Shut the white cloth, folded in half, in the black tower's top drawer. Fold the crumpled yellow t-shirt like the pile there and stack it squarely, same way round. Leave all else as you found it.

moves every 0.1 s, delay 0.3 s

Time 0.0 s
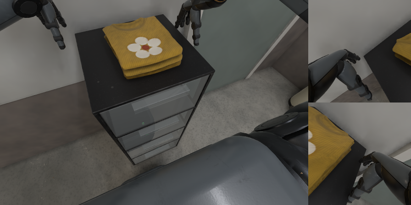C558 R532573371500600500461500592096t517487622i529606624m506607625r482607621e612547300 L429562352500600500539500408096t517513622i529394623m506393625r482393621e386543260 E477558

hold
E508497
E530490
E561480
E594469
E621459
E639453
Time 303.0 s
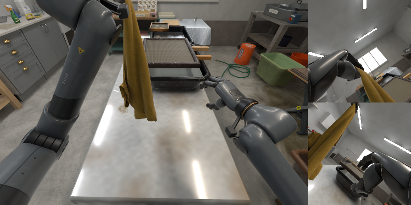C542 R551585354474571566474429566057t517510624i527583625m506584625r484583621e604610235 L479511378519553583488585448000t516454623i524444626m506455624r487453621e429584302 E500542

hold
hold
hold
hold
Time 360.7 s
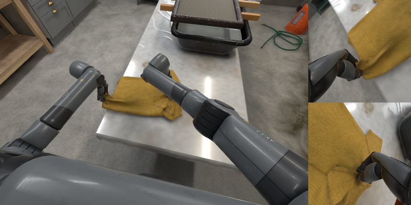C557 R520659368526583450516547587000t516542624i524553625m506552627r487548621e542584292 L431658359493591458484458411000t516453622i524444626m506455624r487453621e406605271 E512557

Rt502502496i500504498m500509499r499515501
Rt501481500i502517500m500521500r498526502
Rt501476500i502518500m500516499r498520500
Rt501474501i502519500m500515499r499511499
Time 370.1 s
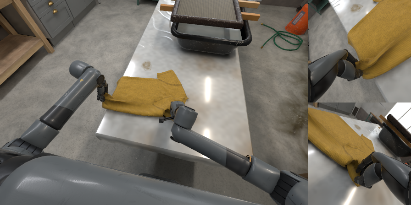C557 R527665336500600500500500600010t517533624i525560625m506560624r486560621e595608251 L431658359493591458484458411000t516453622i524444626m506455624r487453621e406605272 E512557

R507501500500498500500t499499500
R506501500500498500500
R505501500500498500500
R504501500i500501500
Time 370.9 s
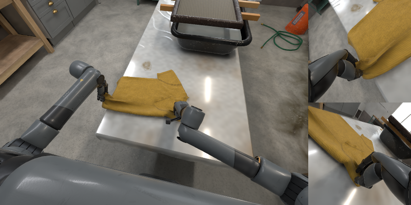C557 R532665336500600500494500600011t516533623i525560624m506560624r486560621e599606249 L431658359493591458484458411000t516453622i524444626m506455624r487453621e406605272 E512557

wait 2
R501501499
hold
R501501499500501500500t500500501
R501501498500503500500
R501501497500504500500
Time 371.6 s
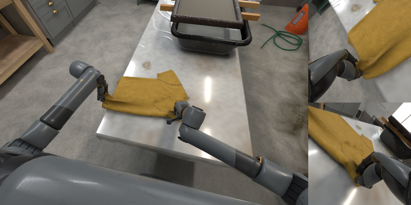C557 R532665336500600500494500600011t516533623i525560624m506560625r486560621e599606249 L431658359493591458484458411000t516453622i524444626m506455624r487453621e406605272 E512557

R501501496499504500500i500500501
R501501496499504500500
R500502497500504500500
R500502497500503500500t501499500
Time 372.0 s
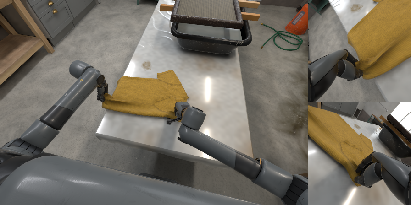C557 R533665335500600500498500600010t517534624i525561625m506560625r486560621e598607248 L431658359493591458484458411000t516453622i524444626m506455624r487453621e406605272 E512557

R501501497500502500500
Rt501498499i500500499
hold
hold
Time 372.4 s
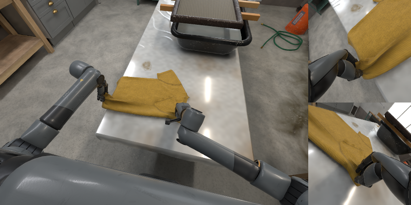C557 R533665334500600500503500600010t517534624i525561625m506560625r486560621e598608246 L431658359493591458484458411000t516453622i524444626m506455624r487453621e406605272 E512557

hold
Rr500499500
R500500500t500506498i500497499m500498499r500495500
R500498500t501513497i499493498m500496499 L500501501498500500500
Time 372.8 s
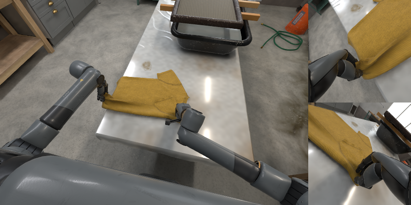C557 R533665334500600500503500600011t517533623i525561624m506560624r486560621e598608246 L431658359493591458484458411000t516453622i524444626m506455624r487453621e406605272 E512557

R500494500t501518494i499490497m500495498 L500501501496500501500
R500491501 L501502502495500501500
R501489501500501500500t501506498i500496499r500498500 L500503502494501502500
R501488501t499489504i500505502m500504502r500505500 L500503502492501502500
R500487501m500505502 L500503502492500502500
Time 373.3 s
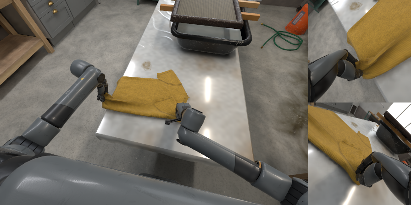C557 R533663334500600500503500600000t517545620i524555623m506556623r487556621e598607246 L431658359492588454485453413000t516453622i524444626m506455624r487453621e407604274 E512557

R501487501 L500502503492500501500
R501487501t500495501 L500503503492500501500
R501487501i500501500 L501503502492500502500
R501488501 L500503502492501502500
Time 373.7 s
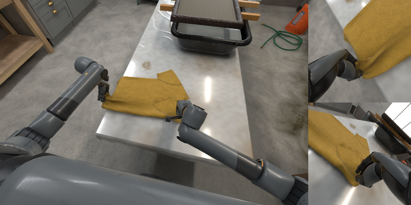C557 R533657334500600500504500600008t516535623i525559625m506560624r486560621e599606247 L431659360490582444486443419000t516453622i524444626m506455624r487453621e410603281 E512557

R500489501500500499500 L500502502493501502500
R501491500 L500502501494500501500
R500493500 L500502501495500501500
R500495500
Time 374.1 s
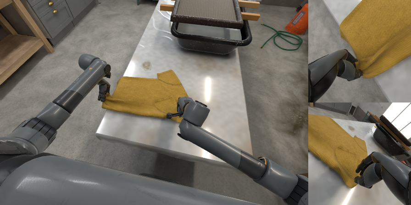C557 R534652335500600500504500600011t517533623i525560625m506560625r486561621e599606248 L431661360488574434487433427000t516453622i524444626m506455624r487453621e413601288 E512557

hold
L500499500500500500500
hold
hold
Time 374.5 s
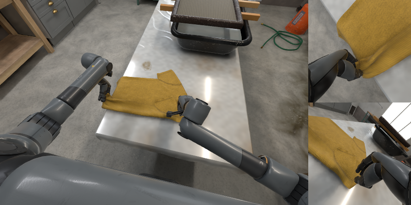C557 R534650335501600500504500600011t517533623i525560625m506560625r486561621e600605248 L431661360487571431487430430000t516453622i524444626m506455624r487453621e415600291 E512557

Lt506469482i498526488m500507495r500499500
Lt503486492i499511495m500496498r499492500
Lt501511500i501495498m500481502r499485501
Lt501522501i501485499m500476501r498482500
Lt500528503i502484499m500476503r499488500
Lt499523502i501488499r499491499
Lt499509500i500497499m500495500r499494500
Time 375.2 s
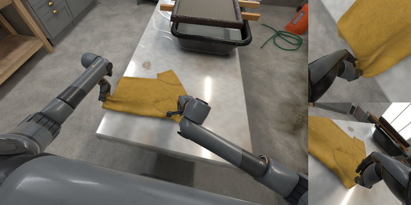C557 R534650335501600500504500600011t517533623i525560625m506560625r486561621e600605248 L431661361487571431487430430000t518454621i525440626m506449622r487443622e415600291 E512557

Lt500501500
Lt500498500i500502500
Lt500498500
hold
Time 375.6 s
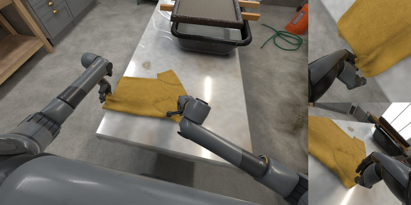C557 R534650335501600500504500600011t517533623i525560625m506560625r486561621e600605248 L431661361487571431487430430035t517479623i526428624m506429625r485431621e415600291 E512557

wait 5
R501495502 L498500502
R501490504500499500500 L495500504501500500500
R501486507e504494508 L493499506
R501483508500498501500e505492510 L492498508502501499500
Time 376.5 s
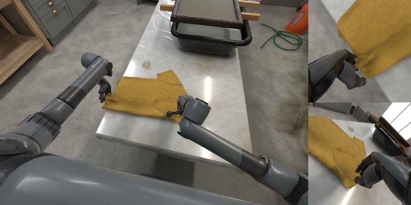C557 R534649335501600500504500600011t517533623i525560625m506560625r486561621e600605249 L431661361487571431487430430032t517477623i526429624m506429625r485430621e415600291 E512557

R501479510500497501500 L490497509503501499500
R502477511 L488496508503501500500
R502478512500498500500 L489495508503501500500
R501480513500497500500 L489495507503502499500
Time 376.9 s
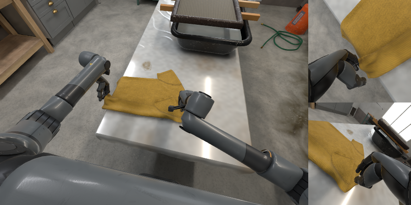C557 R534642338500600500501500600011t517533623i525560625m506560625r486561621e601602252 L427660364487573433486432428032t517477623i526429624m506429625r485430621e415599292 E512557

R501481513500497500500 L488494504505502498500
R501483512501497500500 L488493502507503498500
R501483513503497500500 L489490500509504497500
R500484513503497501500 L489487500511504496500
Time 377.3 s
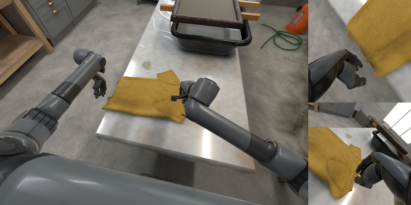C557 R535633344500600500498500600011t517533623i525560625m506560625r486561621e602599258 L422658367487577437483436425032t517477623i526429624m506429625r485430621e412597292 E512557

R500485513503497501500 L489485500511505496500
R500486513504497500500 L489484499511505496500
R499487514504497500500 L490482499511505496500
R499488514503497500500 L489479498511505496500
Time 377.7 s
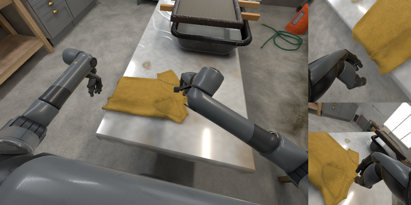C557 R535626350499600504493496600011t517533623i525560625m506560625r486561621e602597262 L417653368487586451475449418032t517477623i526429624m506429625r485430621e406598284 E512557

R498488514503497501500 L489476498511505496500
R498489514504497501500 L490476497511505496500
R498491513503497500500 L491478497510504496500
R498493511503497500500 L492480496509503496500
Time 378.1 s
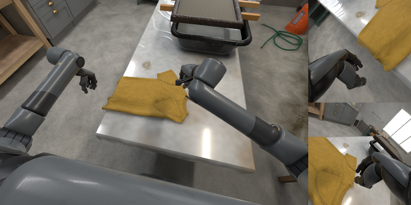C557 R535621356498600509488491599011t517533623i525560625m506560625r486561621e601595265 L413644368488594468466466412032t517477623i526429624m506429625r485430621e399597275 E512557

R498496509 L494484497507503497500
R499497507502499500500 L496488497505502498500
L498493499502501499500
hold
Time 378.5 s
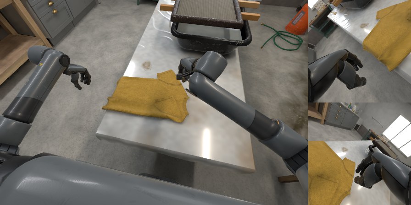C557 R534618362498599512485487598011t517533623i525560625m506560625r486561621e601594268 L410635367492598482459480411032t517477623i526429624m506429625r485430621e396596267 E512557

hold
R500500500
hold
hold
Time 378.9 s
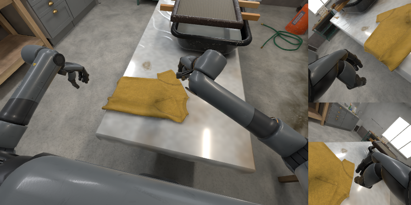C557 R534617362498599514484486598011t517533623i525560625m506560625r486561621e600593268 L409634367493598484458482411032t517477623i526429624m506429625r485430621e395596266 E512557

R500502500 L500502500
R500507500e502504501 L500507500e498504499
R500514500e503511501 L500514500e497512499
R500520500e501519500 L500520500e499519499
R500524500e500522498 L500524500e501522499
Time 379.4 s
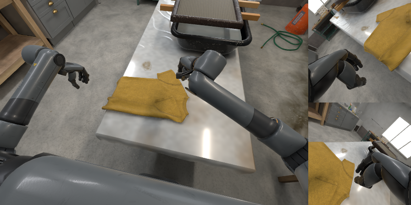C557 R533618363498599514484486598011t517533623i525560625m506560625r486561621e601593268 L409634367493598484458482411032t517477623i526429624m506429625r485430621e395596267 E512557

R500524500e500522498 L500524500e501522499
R500521500e500521499 L500521500e500521500
R500519500e500520500 L500519500e500520500
R500519500e500520500 L500519500e500520500
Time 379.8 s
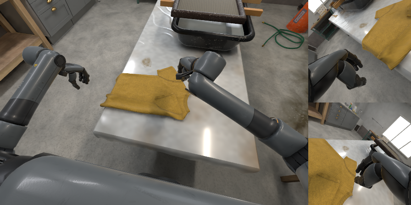C557 R534619363498599514484486598011t517533623i525560625m506560625r486561621e601593268 L409636367493598484458482411032t517477623i526429624m506429625r485430621e395596266 E512557

R500521500e500520500 L500521500e500520499
R500520500e500520500 L500520500e500520500
R501519500e500520500 L500519500e500520500
R500518500e500520500 L500518500e500520500
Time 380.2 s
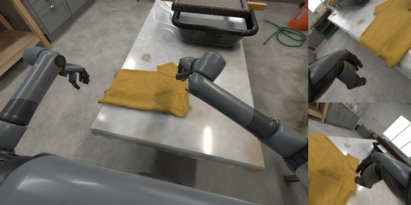C557 R533619363498599514484486598011t517533623i525560625m506560625r486561621e601593268 L409636367493598484458482411032t517477623i526429624m506429625r485430621e395596266 E512557

R500519500e500519500 L500519500e499520500
R500516500e501518501 L500516500e499519500
R500509500e501513502 L500509500e499514500
hold
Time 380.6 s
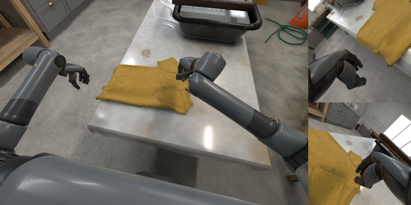C557 R533619363498599514484486598011t517533623i525560625m506560625r486561621e601593268 L409635367493598484458482411032t517477623i526429624m506429625r485430621e395596266 E512557

R500500499
hold
hold
hold
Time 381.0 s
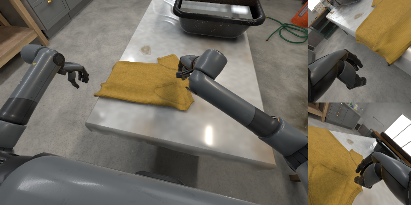C557 R533617363498599514484486598011t517533623i525560625m506560625r486561621e601593269 L409633367493598484458482411032t517477623i526429624m506429625r485430621e395596267 E512557

R499501505499499500500t500495500i500505500m500505500r500505500
R496500510t500489500i501510500m500510500r499510500
R494500516499499500500t500485500i501515500m500515500r499515500
R493500520498498500500t500482500i502518500m500516500r498517500
R491501523498497500500t500481500i502518500m500518500r499514500
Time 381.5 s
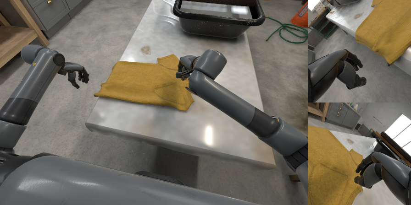C557 R533617364498599513483487598015t517531624i525562625m506563625r486563621e600592270 L409634367493598484458482411032t517477623i526429624m506429625r485430621e395596267 E512557

R491501525498497500500i501513500m500514500r499513500
R491502526498498500500
R491503525498498500500
R492503524498498499500
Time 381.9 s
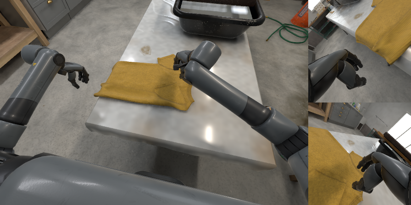C557 R530618373498599510480490597056t517511624i527583625m506583625r484581621e594589278 L409634367493598484458482411032t517477623i526429624m506429625r485430621e395596267 E512557

R492503524499497499500
R492504524499497500500
R493506523498498500500
R494508522
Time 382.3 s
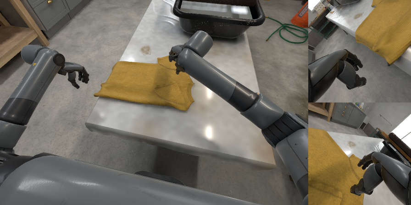C557 R526619384498600506476494597066t517505624i527587625m506588625r484588621e586585287 L409634367493598484458482411032t517477623i526429624m506429625r485430621e395596266 E512557

R493511522499500500500
R494515521498501500500r500501500
R494517520498500499500
R495518518499500499500
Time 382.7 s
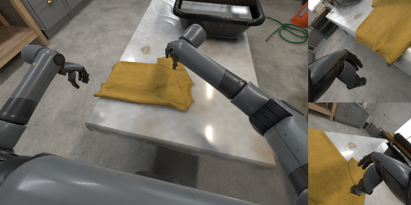C557 R523622394499600503474497596066t517505624i527588625m506589625r484588621e576581293 L409634367493598484458482411032t517477623i526429624m506429625r485430621e395596267 E512557

R496517515
R497514511500500500500
R498510508
R499505504
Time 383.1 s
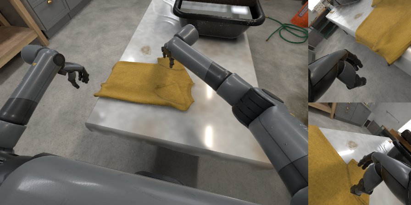C557 R521629402499600500474500597066t517505624i527588625m506589625r484589621e564576297 L409634367493598484458482411032t517477623i526429624m506429625r485430621e395596266 E512557

R500502501
hold
hold
hold
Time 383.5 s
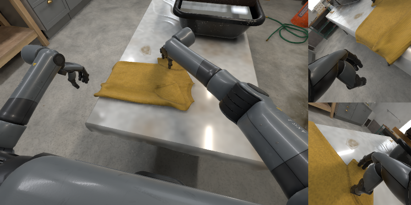C557 R520633405499600500474500597066t517505624i527588625m506589625r484589621e559575298 L409634367493598484458482411032t517477623i526429624m506429625r485430621e395596266 E512557

R500501500
R500503500
R500504500
R501504500
R501503500
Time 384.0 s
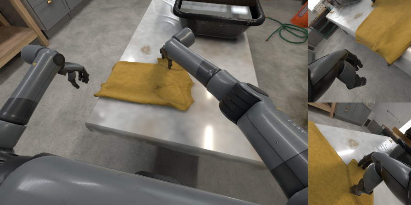C557 R520633405499600500474500597066t517505624i527588625m506589625r484589621e558575298 L409634367493598484458482411032t517477623i526429624m506429625r485430621e395596267 E512557

R500504499
hold
R501504500
Ri500501500
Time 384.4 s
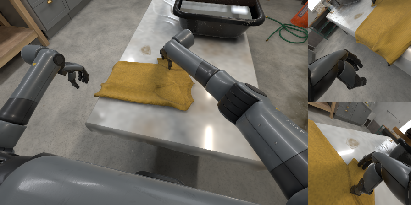C557 R520634406499600500474500597066t517505624i527588625m506588624r484589621e558575299 L409634367493598484458482411032t517477623i526429624m506429625r485430621e395596267 E512557

hold
R501505500
hold
hold
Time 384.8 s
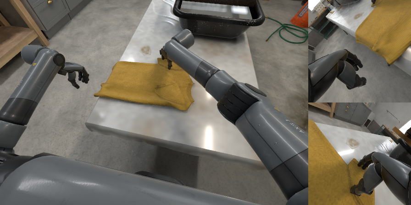C557 R520634406499600500474500596067t516505623i527588625m506588624r484589621e557575299 L409634367493598484458482411032t517477623i526429624m506429625r485430621e395596267 E512557

R501505499t500505500i500496499m500495500r500496500
R501504498499500500500i500496500
R502504497498500500500t500505500i500495500r500496500
R502505496t501505500i499494500m500495500r500495500
R502505496t501505500
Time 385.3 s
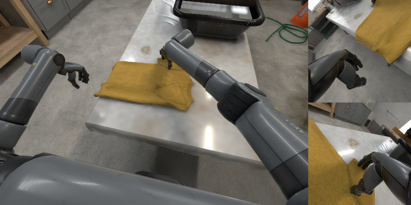C557 R520634406500600500474500596065t516506623i527586625m506587624r484587621e557575299 L409634367493598484458482411032t517477623i526429624m506429625r485430621e395596267 E512557

R502504496t500505500i500495500m500495501r500495500
R502505496t500505500i500495500m500496501r500495500
R502505496t500505500i500495500m500496500r500495500
R502505496499501499500i500495500m500495500r500495500
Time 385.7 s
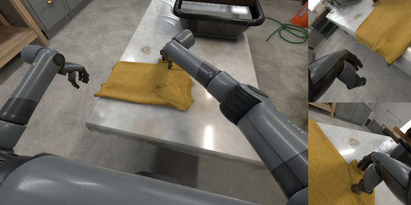C557 R520634404500600499474501596053t517511623i527580624m506581624r484581621e560576298 L409634367493598484458482411032t517477623i526429624m506429625r485430621e395596267 E512557

R502505496t500504500i500495500m500495500r500495500
R502505496t500504500i500495500r500494500
R502505496t501504500i500495500m500496500r501494500
R503505496t501504500i500496500m500496500r501494500
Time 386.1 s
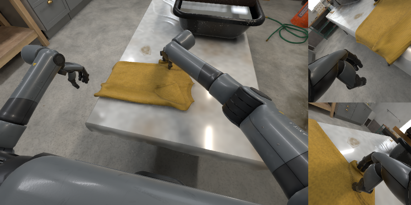C557 R520634403500600499474501597043t516516623i526575625m506576624r485575621e562578297 L409634367493598484458482411032t517477623i526429624m506429625r485430621e395596267 E512557

R503505496t501504500i500495500m500496500r501494500
R502505496t500503500m500496500r501494500
R502505496t500503500i500496500m500496500r501494500
R502505496t500503500i500496500r501494500
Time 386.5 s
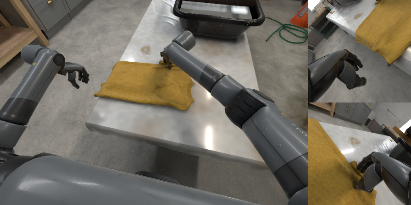C557 R521634402500600499474501597033t517521623i526571625m506571624r486568621e564579297 L409634367493598484458482411032t517477623i526429624m506429625r485430621e395596267 E512557

R502505496t500503501i500496500m500496501r501494499
R502505496t500503501i500496500m500496501r501494499
R502505496499500500500t500503500i500496500r501494500
R503505496t500504500i500495500m500495500
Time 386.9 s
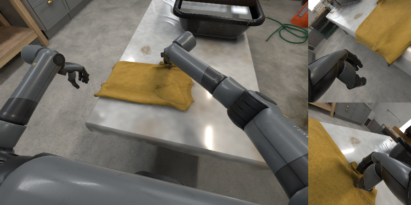C557 R521634400500600499474501597025t517526623i525566625m506567624r486560621e566580296 L409634367493598484458482411032t517477623i526429624m506429625r485430621e395596267 E512557

R503505496t500504500i500495500m500495500r500495500
R502505496i500495500m500495500r501494500
R502505496t500503500i500495500m500495500r501494500
R502505497t500503500i500495500m500495500r500495500
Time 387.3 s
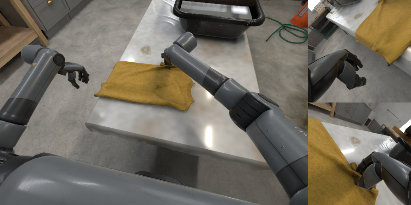C557 R521634399500600499474501597014t517531623i525561625m506561624r487554621e568581295 L409634367493598484458482411032t517477623i526429624m506429625r485430621e395596267 E512557

Rt500503500i500495500m500495500
Rt500504500i499494500m500495500
Rt500504500i499494499m500495500
Rt500505500i499493499m500495500
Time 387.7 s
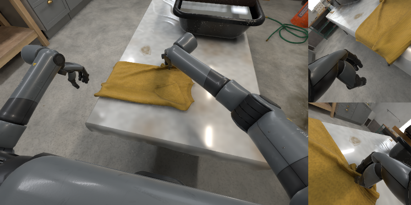C557 R521634398500600499474501597006t517534623i524557625m506556624r487548621e569582295 L409634367493598484458482411032t517477623i526429624m506429625r485430621e395596267 E512557

R502506499t500504500i500498499m500494500
Rt501509498i499494498m500497499
Rt503525491i499485494m500493496
Rt505537482i498477490m500489493
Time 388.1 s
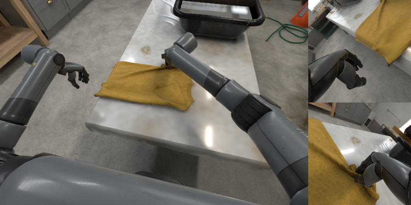C557 R521634398500600499474501597002t516534624i524554626m506552625r487548621e569581295 L409634367493598484458482411032t517477623i526429624m506429625r485430621e395596267 E512557

Rt506540479i498474488m500487493
hold
hold
hold
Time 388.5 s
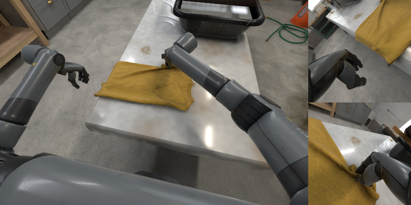C557 R521634398500600499474501597000t516537624i524552625m506552625r487548621e569581295 L409634367493598484458482411032t517477623i526429624m506429625r485430621e395596267 E512557

hold
Rt507539480
R500501501500500500500
R501500499
R502500497500501500500m500486493
R502497495501502500500
R501492494502503501500
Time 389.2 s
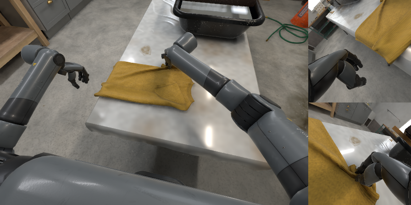C557 R521634398500600499474501597000t516537624i524552625m506552625r487548621e569581295 L409634367493598484458482411032t517477623i526429624m506429625r485430621e395596267 E512557

R500488494503503501500t507539479
R500486492503503501500i498475487
R499486491503504501500
R499487490504504500500
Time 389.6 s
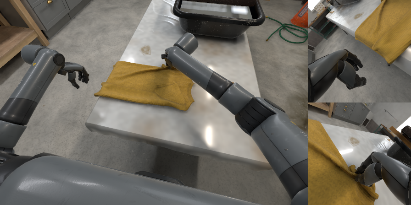C557 R522631396499600502478498597000t516537624i524552625m506552626r487548621e573584292 L409634367493598484458482411032t517477623i526429624m506429625r485430621e395596267 E512557

R499489489504504500500
R500490488504505500500
R499491487505505501500
R498492487506505501500
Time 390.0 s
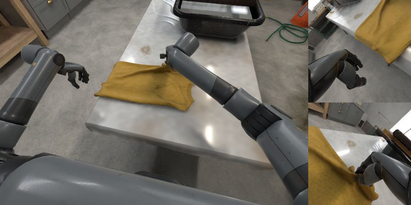C557 R521625391499600508484492598000t515537624i524552625m506552626r487548621e577587289 L409634367493598484458482411032t517477623i526429624m506429625r485430621e395596267 E512557

R498492486505506500500
R498493485505506500500
R498495485505505500500
R499496486505505500500
